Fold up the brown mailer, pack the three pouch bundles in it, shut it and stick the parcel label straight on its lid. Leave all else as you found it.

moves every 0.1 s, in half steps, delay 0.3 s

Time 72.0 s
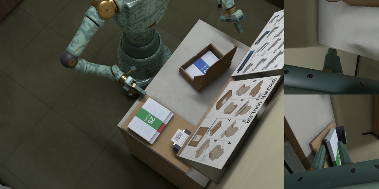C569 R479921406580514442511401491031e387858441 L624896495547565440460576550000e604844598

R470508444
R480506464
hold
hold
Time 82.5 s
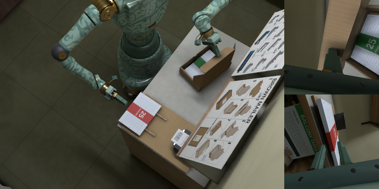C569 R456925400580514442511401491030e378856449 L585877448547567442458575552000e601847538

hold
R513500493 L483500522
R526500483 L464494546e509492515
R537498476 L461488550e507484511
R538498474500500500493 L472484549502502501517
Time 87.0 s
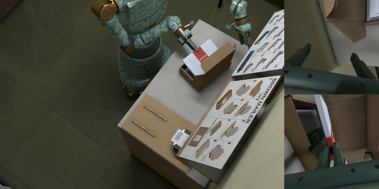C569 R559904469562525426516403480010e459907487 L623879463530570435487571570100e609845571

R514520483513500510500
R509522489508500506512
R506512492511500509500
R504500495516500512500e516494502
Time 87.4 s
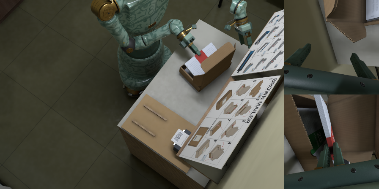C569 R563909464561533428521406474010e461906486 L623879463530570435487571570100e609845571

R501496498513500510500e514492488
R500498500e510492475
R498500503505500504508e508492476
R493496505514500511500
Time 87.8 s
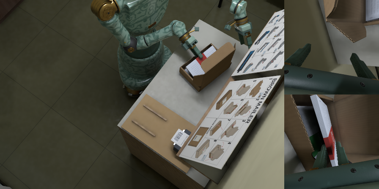C569 R564912463558544432528410466022e464905485 L623879463530570435487571570100e609845571

R489488511520500516500
R484482520516500515500e514498518
R477472530506500505500e502500507
R463452544489500491500e483510512
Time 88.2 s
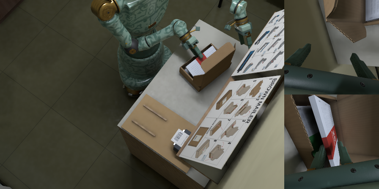C569 R564911463556551435532414461030e466904483 L623879463530570435487571570100e609845571

R449442536480498487511e465516509
R436458478490494497500e453514476
R433478417501490511514e448508447
R434482390505488517500e448500437
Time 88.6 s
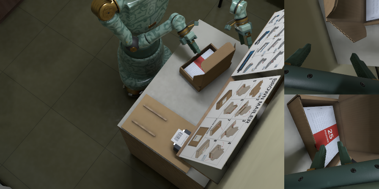C569 R559905470555555437535416457030e466905487 L623879463530570435487571570100e609845571

R444476390505486517515e459492435
R468462391502482517500e485478428
R491450389502478517515e509464421
R499448388502476517500
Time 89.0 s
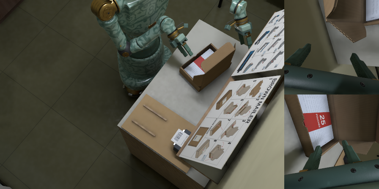C569 R543897454557557441543418462065e453906474 L623879463530570435487571570100e609845571

R504450391502478514511
R516454398501482511500
R533464406501488508507
R553476419502494504500
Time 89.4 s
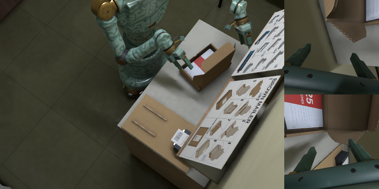C569 R541887429558566452559426469093e455896456 L623879463530570435487571570100e609845571

R558486436
R536494467
hold
hold
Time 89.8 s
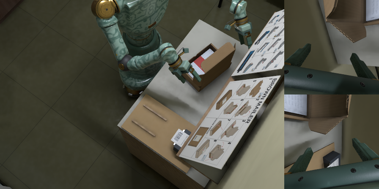C569 R548881411558570458565429473100e461887446 L623879463530570435487571570100e609845571

hold
hold
hold
hold
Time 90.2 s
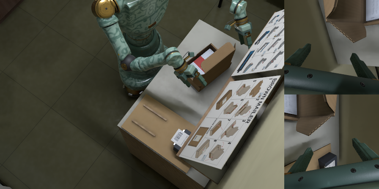C569 R552880407558570458565429473100e464883445 L623879463530570435487571570100e609845571

R500500503
hold
hold
R516502522 L471500488
R534504541 L446500475
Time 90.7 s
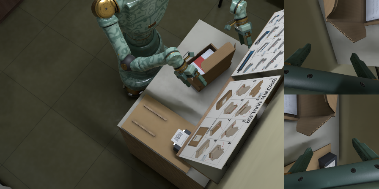C569 R552880407558570458565429473100e464883445 L623879463530570435487571570100e609845571

R534502544 L446500475
R526500538 L456498481e500496474
R524498537 L460498484
R524500537500500500490 L458500482500500500490
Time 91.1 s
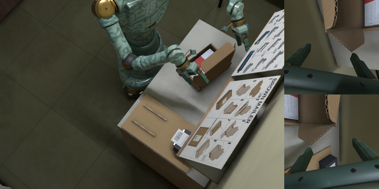C569 R556881411558570458565429473100e466884447 L618879460530570435487571570100e608845567

R519502538 L459502488
R510504539500500497471 L460506499499500502463
R490510538497500495500 L465510519494502498500
R471512533492500494490e468536521 L473512535492502494489
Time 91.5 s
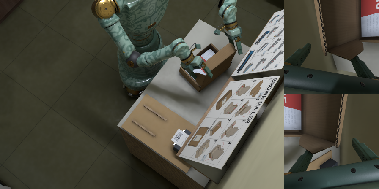C569 R562881419558570457566429473090e472884450 L609879456530570435487570570099e608845562

R469516529494498495500 L476516537495500496500
R473520525498500499493 L480522532500500500492
R471528528502500501500 L477528533
R470536532502500501491 L475538539502500501492
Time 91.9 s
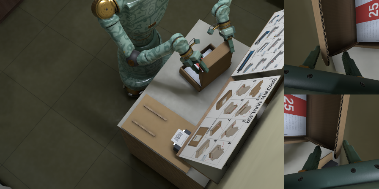C569 R560883427560566455563426475054e470889454 L601881459532566432489573567054e608847564

R469542534 L472544539
R470546532502500501493 L473546537502500501490
R473548532 L473548535502500501490
R475550529 L477550533500500500503
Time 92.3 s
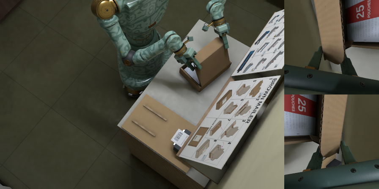C569 R554888434560565454563426476040e463895458 L596886467532566432490574566040e608849570

R477552526 L479552527
R483552522 L481552521
R490534513 L487534513
hold
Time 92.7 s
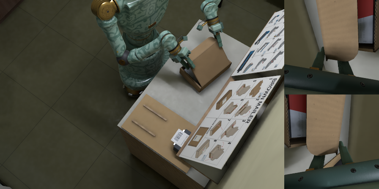C569 R547899441560566454563426476034e452902463 L591897475533566432490574567034e606856576

hold
hold
hold
hold
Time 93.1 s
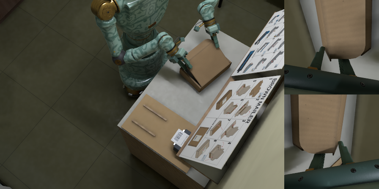C569 R545905443560566455563426476034e449903463 L589903477533565432490574566034e605858577

R497510495500498500522
R493522492500498500534 L502498504503500502515
R494526495 L517480514507500508500
R498520503 L531462529510496510513
L515462542510478516500
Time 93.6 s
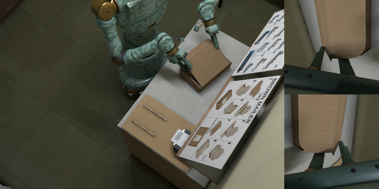C569 R545906443560566455563426477052e448902463 L589903477532566432489574567035e605858577

R499510504 L492470549510460520500
L478472554508452522500
L473474547510452520500e508482473
L451484505515470520500
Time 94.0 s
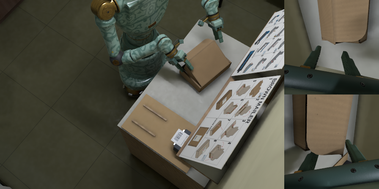C569 R544909442561565454563425477067e445903462 L591895486533575442470566569052e607851581

L425498457519488518492
L415510431520498513500
L418516426517500511500
L436524432509500507500
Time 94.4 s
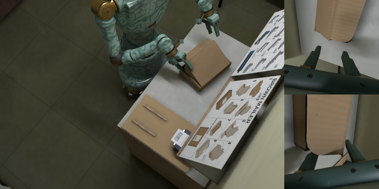C569 R544909442561565454563425477067e446903463 L580892487533585458446553565044e608849566

L456528440505500504503
L483530456
L505526474
L514522483
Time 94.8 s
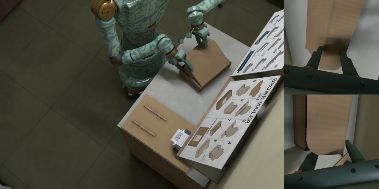C569 R544909442561565455563425477067e446903463 L566897472528590466443544569047e601851542

L516520482
L515522484
L514522485
L509524492
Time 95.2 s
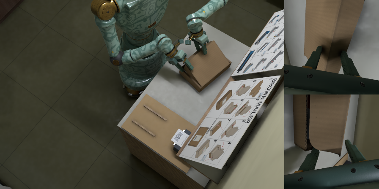C569 R544909443561565455563426477066e446903463 L567902468528590467443543569048e600854540

L504524498
L502522501
L499520504
L500514503
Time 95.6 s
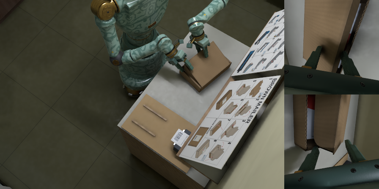C569 R544909443561565455563426477066e446903463 L569906466528590466443544569049e599858540

L502508501
hold
hold
L498506506502500501492
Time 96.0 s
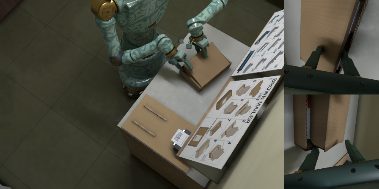C569 R544909442561565455563426477066e446903463 L569909466528590466443544569049e599859541

L493508512503500502503
L489514517513500510500
L490514515520500516514
L486518517524500521500
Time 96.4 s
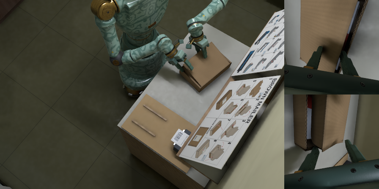C569 R544909442561565455563426477066e446903463 L568909467528590466443544569046e599859541

R497504500 L486518517524500521508
R482480491 L488524516519500515500
R458458475500502497484 L491526511514500511500
R433468445497514485500 L494518508
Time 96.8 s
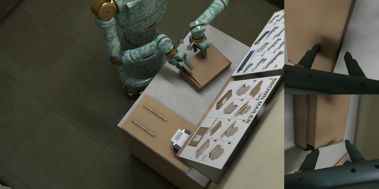C569 R544909443561565455563426477066e446903463 L566913470516597480438526574075e598859540

R416498422492530471481 L496500505
R409512411490536464500 L499474502
R410512407490534464494 L507448498498502499481
R432512401489522469500 L538450494492512497500
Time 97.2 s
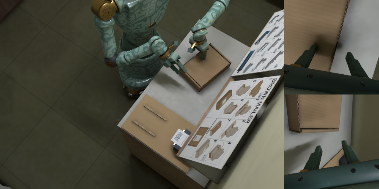C569 R531904432562557446551419472032e431902460 L564917472509599488437515576075e598860540

R460514392490510474500 L574464489485522493467
R486514385488496480500 L591470487482526491500
R500512380485486483500 L591470485480528490482
R502510377485482486500 L591470485479528488500
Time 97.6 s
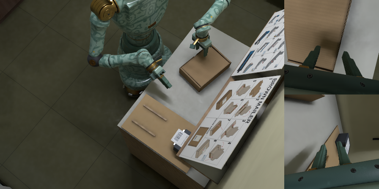C569 R517907413563539433527408472026e414899461 L570908471510598483442520579042e600855541

R504510378485482486500 L587470487480528490481
R505508377487484485500 L588470488480528490500
R507510381488484486500 L583472488480526490500
R502510390492490491500 L552482492488518493500
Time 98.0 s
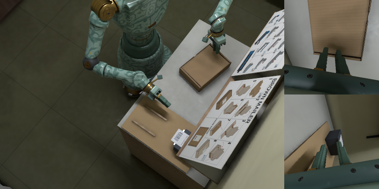C569 R516909386573524436518403484026e410892452 L590901468512593466462536585004e604855554

R499510408 L517492498
R497504445
hold
L499500502
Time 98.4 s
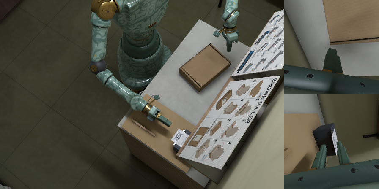C569 R516912361580513442511401492026e421887443 L604896466511589455478546586000e606855562

hold
hold
hold
hold
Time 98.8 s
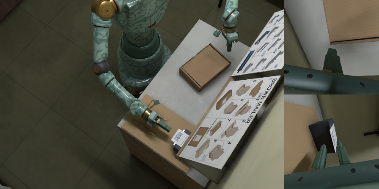C569 R516912357580513442511401492026e425885440 L604896466511588455478547586000e606855562

R501498498
hold
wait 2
R512500484
R526500470
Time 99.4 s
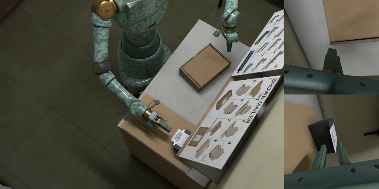C569 R516913356580514442511401492026e426885440 L604896466511588455478547586000e606855562

R536500467500498500500
R535500471
R522498484
R507498495
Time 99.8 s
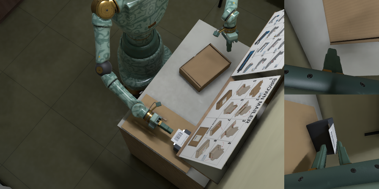C569 R519913353580513442511401492026e431884438 L604896466512588455478547586000e606855562

hold
Re505510507
hold
R502498501500500500474e507510508
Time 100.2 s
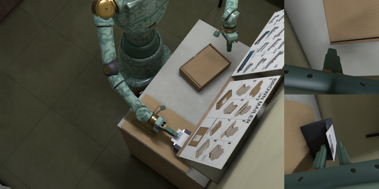C569 R524913349581513443511401492026e440881436 L604896466511588455478547586000e606855562

R500496500
hold
hold
hold
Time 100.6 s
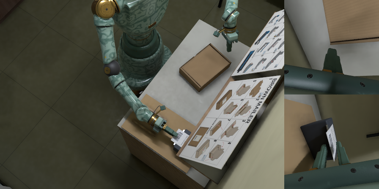C569 R524912349581513443511401492000e441883437 L604896466511588455478547586000e606855562

hold
R499502502
R497490500
R495474503
R484450510497500498500
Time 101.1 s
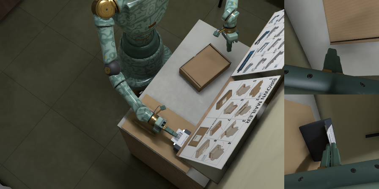C569 R524912349581513443510401492000e442883437 L604896466511588455478547586000e606855562

R476438524497500495500
R482448559498500496500
R496470596
R507484615500502500500
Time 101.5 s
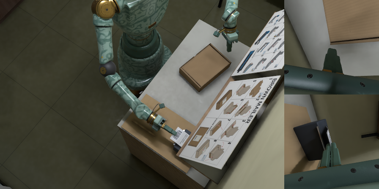C569 R522903351581511442509401494000e431881436 L604896466511588455478547586000e606855562

R516490616500504500500
R523496614500508500500
R528502611500510500500
R529502609502512501500
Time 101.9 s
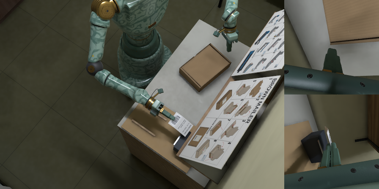C569 R522898371580511441509401494000e418882438 L604896466511588455478547586000e606855562

R529500612502512501500
R529500609500512500500
R529502609500512500500
R528502611502512501500
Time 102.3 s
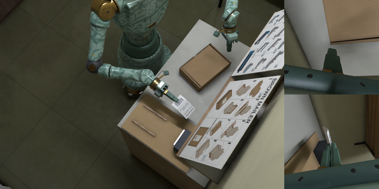C569 R528898395574512434509401492000e416889445 L604896466511589455478547586000e606855562

R529502609502512501500
R536502604502512501500
R545502599502510501500
R561506591e575522563
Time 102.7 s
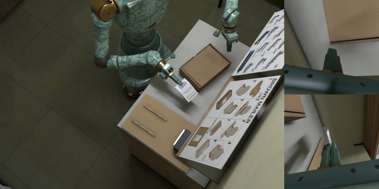C569 R535899422567513427509401490000e427904463 L604896466511589455478547586000e606855562

R576506582502502501500e582510551
R584506578503500502500e587502551
R585506579503498502500e586496552
R572508567e570490544
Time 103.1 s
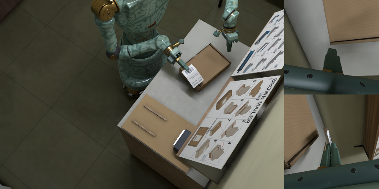C569 R548900443563515424510401489000e444909478 L604896466512589455478547586000e606855562

R553508549e553490533
R529504528e529494518
R510502510e509498505
Re501498498
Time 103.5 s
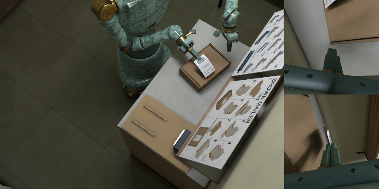C569 R564902457563516424511401488000e459907488 L604896466512588455478547586000e606855562

hold
hold
hold
hold
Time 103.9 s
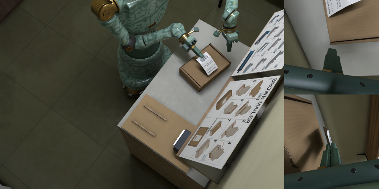C569 R565902458564517425511401488000e461907489 L604896466512588455478547586000e606855562

R496498499
hold
R498500499
R500500500
hold
R499508502503502502500 L485504486
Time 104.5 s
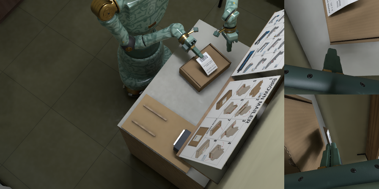C569 R565902458564517425511401488000e460907489 L604896466511588455478547586000e606855562

R493526502508502506500 L458516460
R489544504511500509500 L440524438
R488554509513500510500e489504507 L431526429
R490546510511500509500e493502499 L426532429
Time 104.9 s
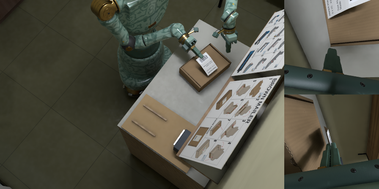C569 R565904458563519425512402486000e460907489 L602897464511588455478547586000e606855561

R495522506e497502498 L419548434
Re501500498 L428554446
L456544468
L484528488
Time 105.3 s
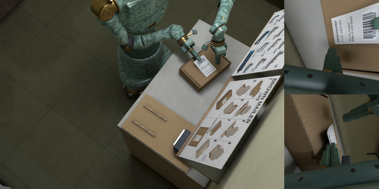C569 R563914460561529426518404478000e458908490 L586904448511589455478546586000e600860544

L497522500
L499512502
L500508500500502500500
R499498502500500500510
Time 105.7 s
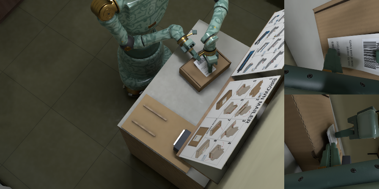C569 R563914460561529426518404478000e458908490 L578914442511589455478546586000e593866536

R498496503
R490496513502500501500
R475496532
R457502542506500505490
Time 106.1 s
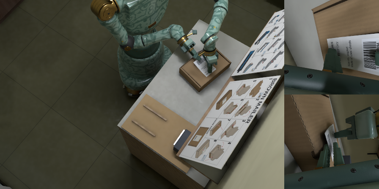C569 R563913460561529426518404478010e458908490 L578914442511588455478547586000e593866536

R438512543514500511500
R437528525519500515500e454510517
R452550493517500514500e462508490
R473554473511500511500e475504480
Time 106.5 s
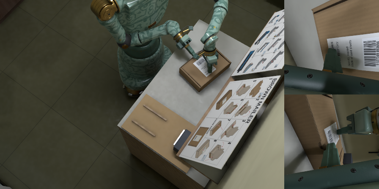C569 R555913467561534428521406474000e454910495 L578914442511588455478547586000e593866536

R494536472
R504516478502502501500 L495508506
R504506488 L488508516
L478510528
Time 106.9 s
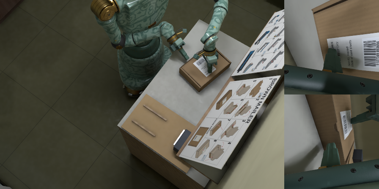C569 R547923466557546432530411465000e445911495 L578914442511588455478547586000e593866536

L470512538
L469512539
L469512539
L468512541
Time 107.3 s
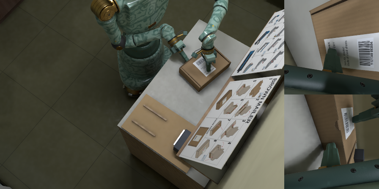C569 R547924464556547432530412464000e446911494 L575914446512588453479548585000e594867539

L467512543
L467512543
L464512543
L470512538
